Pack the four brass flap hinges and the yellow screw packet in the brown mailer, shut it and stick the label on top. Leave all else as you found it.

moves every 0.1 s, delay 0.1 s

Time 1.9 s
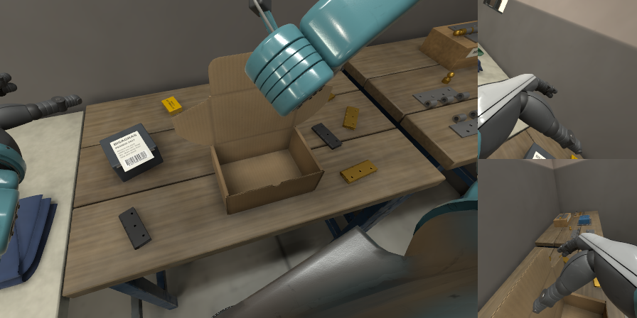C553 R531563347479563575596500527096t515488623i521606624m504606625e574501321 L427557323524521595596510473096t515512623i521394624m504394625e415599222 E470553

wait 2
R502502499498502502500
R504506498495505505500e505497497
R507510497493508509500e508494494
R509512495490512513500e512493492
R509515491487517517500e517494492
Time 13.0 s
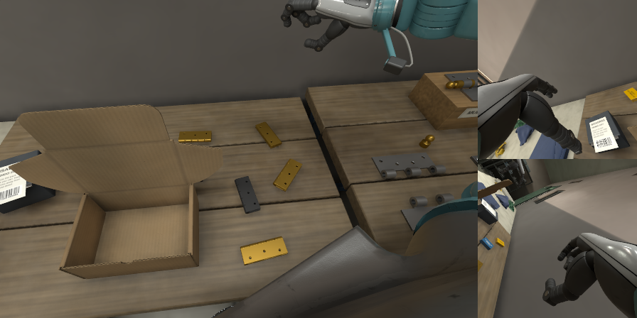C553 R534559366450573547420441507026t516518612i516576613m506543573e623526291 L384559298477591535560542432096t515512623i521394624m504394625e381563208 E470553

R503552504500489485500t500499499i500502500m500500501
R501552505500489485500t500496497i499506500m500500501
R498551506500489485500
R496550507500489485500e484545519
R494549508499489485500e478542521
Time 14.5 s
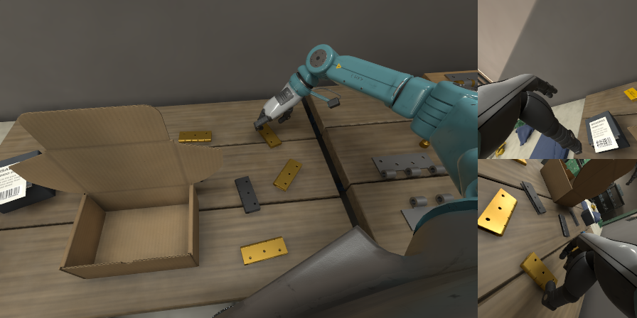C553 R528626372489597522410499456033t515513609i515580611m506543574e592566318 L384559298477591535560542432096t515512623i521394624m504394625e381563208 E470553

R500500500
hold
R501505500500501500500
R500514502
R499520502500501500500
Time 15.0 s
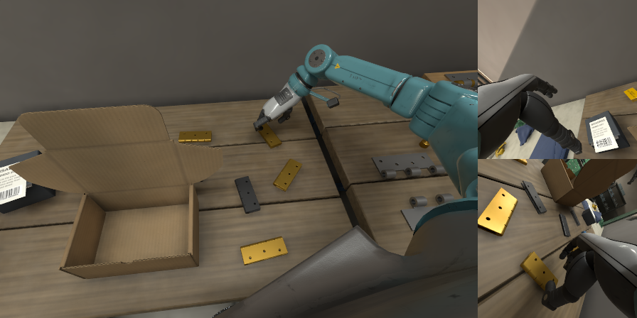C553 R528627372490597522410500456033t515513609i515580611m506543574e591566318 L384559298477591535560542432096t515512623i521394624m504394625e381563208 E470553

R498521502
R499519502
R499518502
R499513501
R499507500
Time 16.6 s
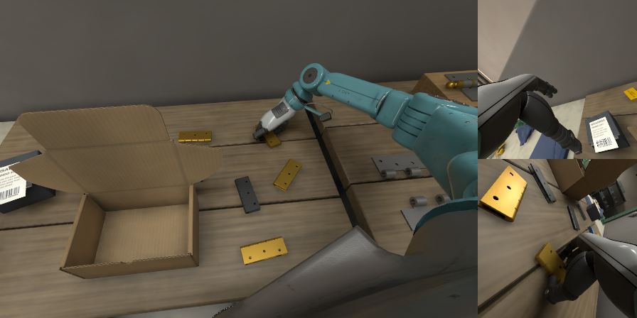C553 R528639374490597522410500457022t517521607i516572609m506543574e586571318 L384559298477591535560542432096t515512623i521394624m504394625e381563208 E470553

Rt501514495i503486493
Rt501513496i502487494m500500497
Rt501515495i502485494m500500497
Rm500500497
Rm500500497
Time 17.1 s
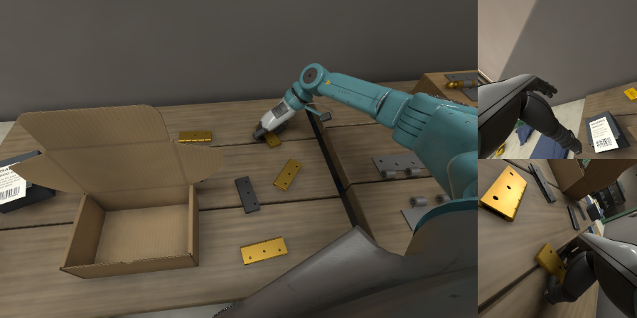C553 R528639374490597522410500457021t517521607i517571608m507544570e586572318 L384559298477591535560542432096t515512623i521394624m504394625e381563208 E470553

hold
Rm500500497
R500496500500500501500
R500490500500500504500m500500497
R501485498499500508500
R502483495498500513500
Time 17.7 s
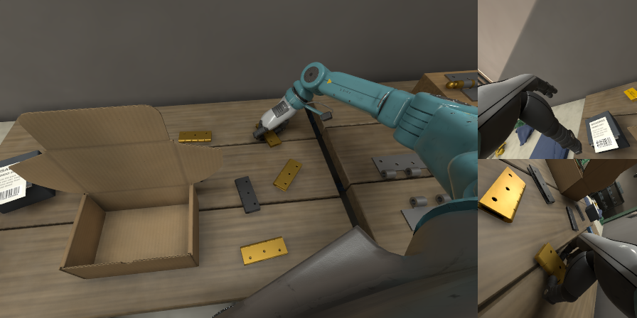C553 R528637374488597522410498457021t517521607i517571608m507544565e587571318 L384559298477591535560542432096t515512623i521394624m504394625e381563208 E470553

R503483491497500517500m500501498
R503482487497500520500
R502482481497500520500
R501482475496500520500
R501482469495500520500
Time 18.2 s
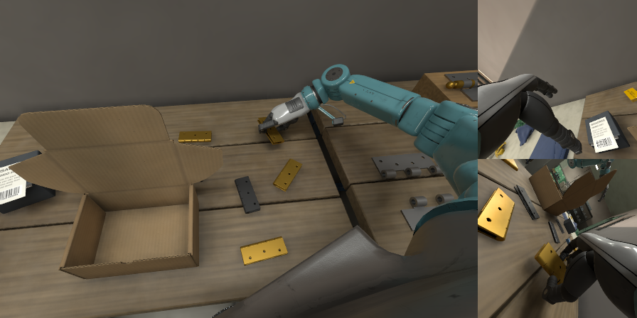C553 R528628368459590518414469458022t517521607i517571608m507545563e596572312 L384559298477591535560542432096t515512623i521394624m504394625e381563208 E470553

R500483463495501520500
R499483458495501519500
R498483452494500519500
R497483449494500518500
R495485446494500517500
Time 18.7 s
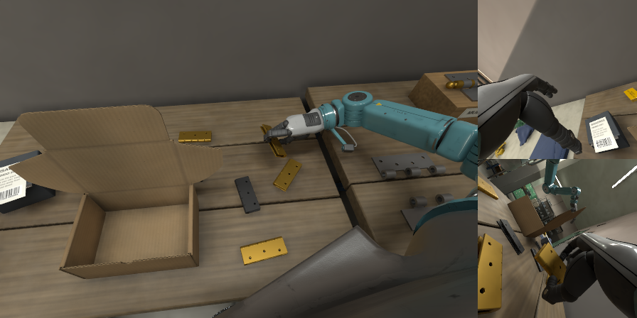C553 R526618347431572512430439463022t517521607i517571608m507545562e609572299 L384559298477591535560542432096t515512623i521394624m504394625e381563208 E470553

R493486445493500515500
R490486445493500513500
R486486447493500511500
R482486448494501509500
R476487451494502505500
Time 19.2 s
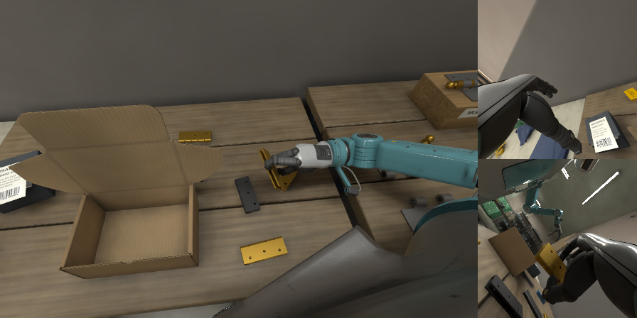C553 R521610319415553506448419472022t517521607i517571608m507545562e619571285 L384559298477591535560542432096t515512623i521394624m504394625e381563208 E470553

R469487454493502502500
R460487461493502498500
R453489469494503494500
R452491478495504491500
R457495486497504489500
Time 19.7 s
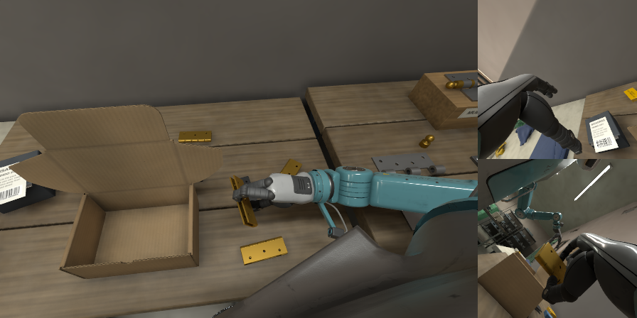C553 R502604298415553504447416484022t517521607i517571608m507545562e618575279 L384559298477591535560542432096t515512623i521394624m504394625e381563209 E470553

R461497492498504489500
R463498496498504489500
R464500499498504488500
R465503500499504487500
R464506501499505486500e453507537
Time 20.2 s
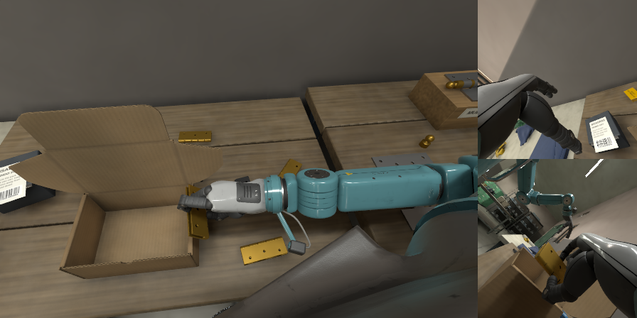C553 R482603293427568507431428492022t517521607i517571608m507545562e605580297 L384559298476591535560542432096t515512623i521394624m504394625e381563209 E470553

R461509501499505484500
R461513501499505481500
R463516501500506480500
R467518501500506481500
R471521501500506481500
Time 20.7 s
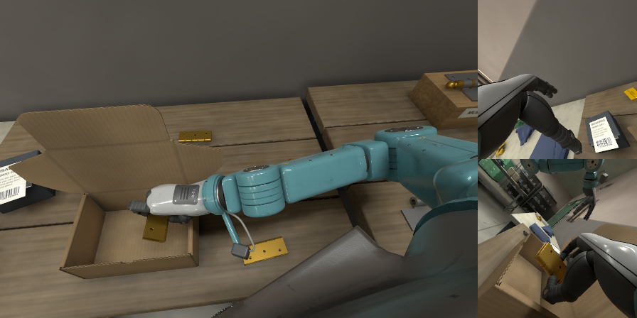C553 R463609294452587512413451501022t517521607i517571608m507545562e576584313 L384559298476591535560542432096t515512623i521394624m504394625e381563208 E470553

R475524502501507481500
R480527501501507481500
R484529501501506482500
R488531501501505482500e463500495
R492529500501505485500e470500494
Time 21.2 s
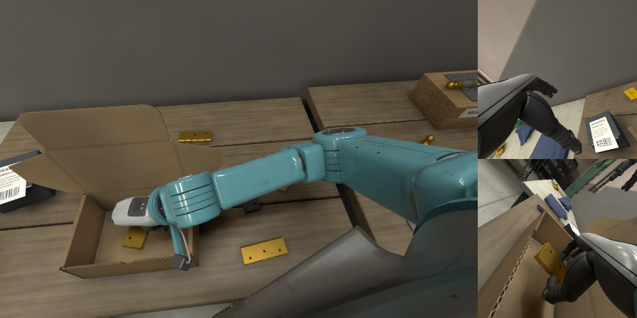C553 R452623294485598516402484512022t517521607i517571608m507545562e550587314 L384559298477591535560542432096t515512623i521394624m504394625e381563209 E470553

R496524500501504490500
R499520500501502495500
R500518500
R500513500
R500506500500500500500
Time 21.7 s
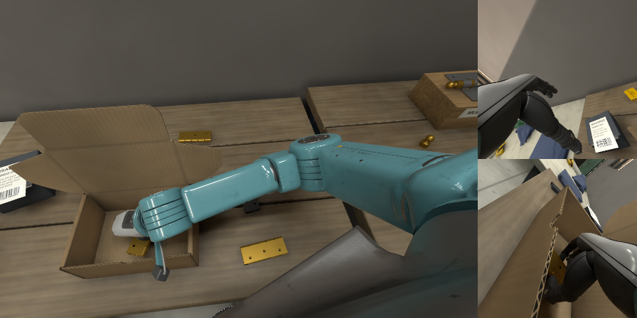C553 R451636295503598517401500517022t517521607i517571608m507545562e541588311 L384559298477591535560542432096t515512623i521394624m504394625e381563208 E470553

hold
R500500500
Rt499515495
hold
hold
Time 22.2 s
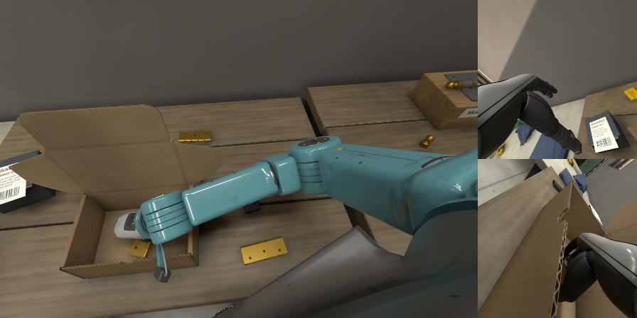C553 R451638295503598518401500517022t516521607i517571608m507545562e541589310 L384559298477591535560542432096t515512623i521394624m504394625e381563208 E470553

Rt500508498i501491497
Rt501501500i500499500
Rt501499500i500501500
R500500500t501498500i500502500
Rt500497500i500502500
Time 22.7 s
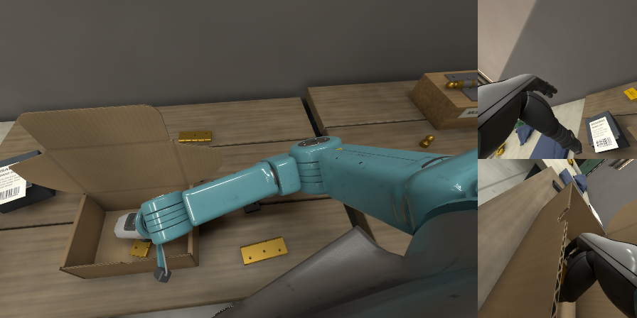C553 R451638295503598518401500517023t516520607i516572609m507545562e541589310 L384559298477591535560542432096t515512623i521394624m504394625e381563208 E470553

Rt499497500i500502500
Rt499493504i499508502m500499504
Rt499495502i499507502m500499506
Rm500500506
Rm500500506
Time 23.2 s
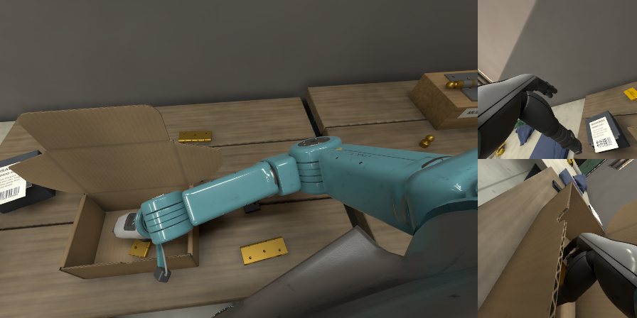C553 R451638295503598517401500517032t516514610i516579610m507544566e541589310 L384559298477591535560542432096t515512623i521394624m504394625e381563208 E470553

R500496500499499500500i499502501m500500506
R501484500498498500500
R501470500497497501500
R503457499496496501500i500499499
R504449498496496501500e499478518
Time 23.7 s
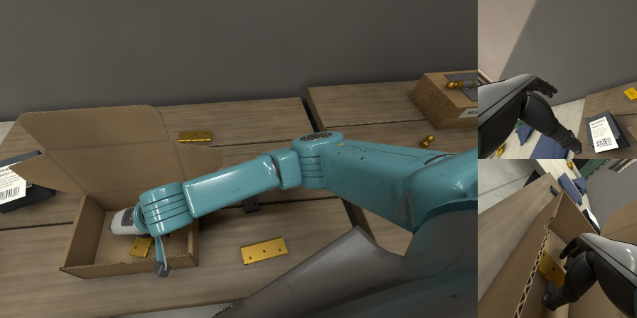C553 R451632294501599515401499514034t515513609i515581611m507544574e542587313 L384559298477591535560542432096t515512623i521394624m504394625e381563208 E470553

R506445498496497501500
R507445499496498501500m500500501
R507444499496499501500
R507444500496499501500
R508445501496500501500
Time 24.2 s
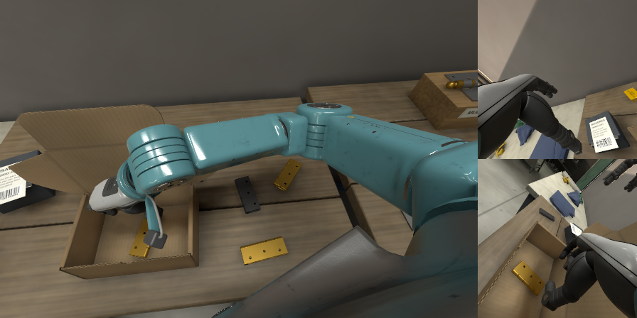C553 R454603293498600508400497509034t515513609i515580610m507544574e541576321 L384559298477591535560542432096t515512623i521394624m504394625e381563208 E470553

R509446503496501500500
R510445505495502500500e496470512
R510445508495503501500e498468512
R511446511495504501500
R512449516495506501500
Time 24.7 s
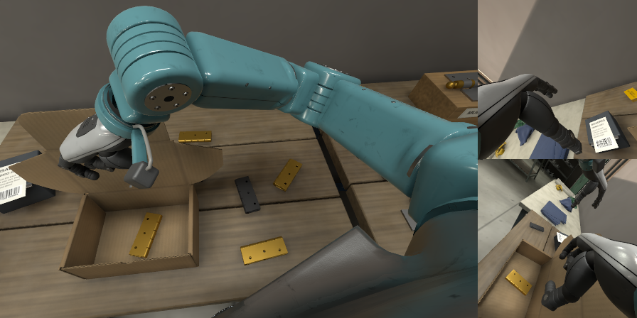C553 R459574295496600500401496512034t515513609i515580610m507544575e539561327 L384559298477591535560542432096t515512623i521394624m504394625e381563209 E470553

R513452523495508500500
R514459531494510500500
R515471541493513501500
R515488549494516501500
R513505552495518500500
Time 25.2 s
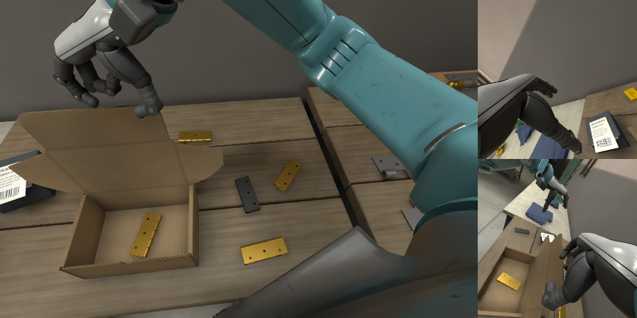C553 R466552308494599490404497528034t515513609i515580610m507544575e544549331 L384559298477591535560542432096t515512623i521394624m504394625e381563209 E470553

R510519551496518499500
R507528547496517500500
R505535544497516500500
R504539541498516500500
R503541539498516500500
